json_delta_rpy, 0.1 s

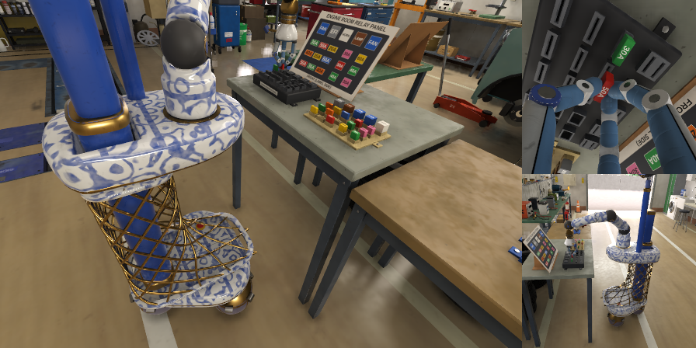R 547 235 945, -1 0 -100, 100 0 -1, 2, tips 0 -16 145, 5 3 145, -5 3 145. Base. Camera -145 -663 1254, 44 63 -63, 85 -53 7

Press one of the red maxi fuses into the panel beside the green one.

{"arm": {"grip": 0.21}}
